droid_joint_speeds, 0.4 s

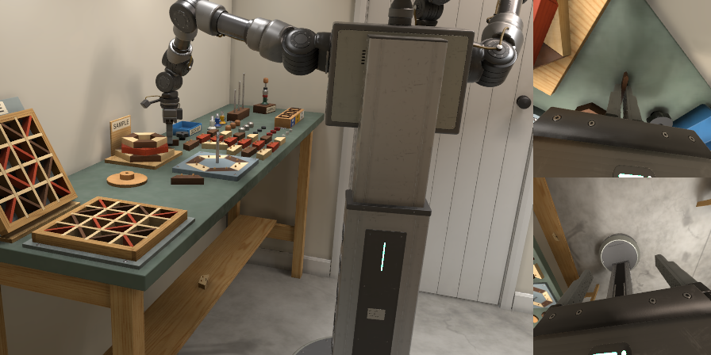R joints 134 21 -99 129 -68 36 -157, 366 -120 303, 0 0 -100, 0 -100 0, 110. L joints -44 115 -13 82 -32 25 31, 349 719 21, 0 0 -100, 95 31 0, 6. Torso joints 771. Base. Camera -1508 187 505, 95 9 -30, 11 -99 5

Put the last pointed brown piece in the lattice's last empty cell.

[0.00, 0.01, 0.00, 0.01, 0.00, 0.00, 0.00, 0.00, 0.42, 0.14, -0.30, 0.13, -0.08, 0.11, 0.01, 1.00, 0.000, 0.000, 0.000, 0.000]
